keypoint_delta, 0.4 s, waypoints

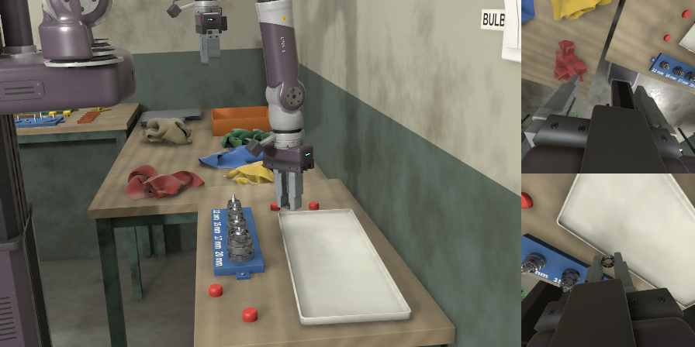R 45 397 1147, 1 100 0, 78 -1 -63, 22. L -133 141 1510, 0 100 1, 27 0 -96, 94. Base. Camera 473, -1 28 96, 100 4 0

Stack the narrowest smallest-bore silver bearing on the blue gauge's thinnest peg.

R428491562508499494490500509 L500500500500500501500500501 B500500500
